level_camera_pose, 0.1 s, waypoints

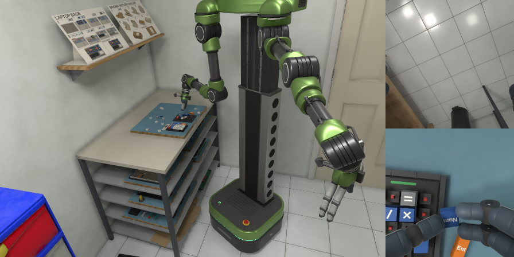R -155 838 1786, -22 95 23, 17 -19 97, 11, tips 0 -14 129, 12 14 131, -12 14 131. L 382 611 560, 0 100 1, 78 0 63, 126, tips 0 75 145, 12 -74 147, -12 -74 147. Base. Camera 906, -5 49 87, 100 10 0
R461709696478595523517481597011t500500500i500500500m500500500 L596653390500600501578500563126t500500500i500500500m500500500 B500500500

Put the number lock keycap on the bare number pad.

R460708691464588531456455578000t500502499i500498499m500498499
